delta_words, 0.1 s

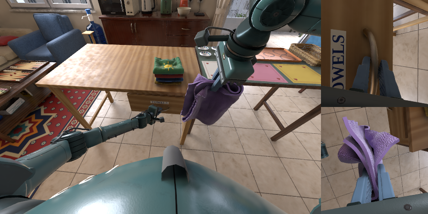R 166 227 295, -3 96 28, 6 -27 96, 11. L -5 602 508, 46 47 75, -24 88 -41, 16. Base. Head 5 48. Camera 1270, 0 74 67, 100 0 0

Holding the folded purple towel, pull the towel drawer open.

R up 1 near 1 tipaway 0 close 5 L left 1 up 1 near 9 cw 1 tipleft 1 close 16 B500500500 E500500
